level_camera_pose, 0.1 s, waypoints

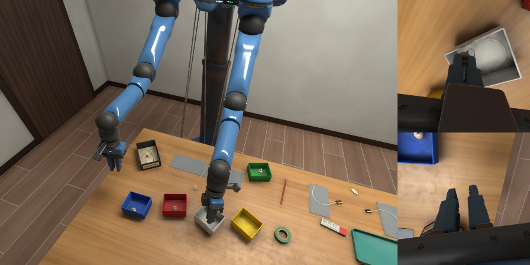R -323 755 566, -4 99 -15, -100 -3 6, 18. L 72 831 390, -8 95 -30, -16 29 94, 7. Camera 909, 2 69 72, 100 -3 0
R419689391496599485400497506018 L518708348492595470484529594007

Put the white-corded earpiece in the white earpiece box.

R419689392496599485400496506018 L515713352491595470554530579005
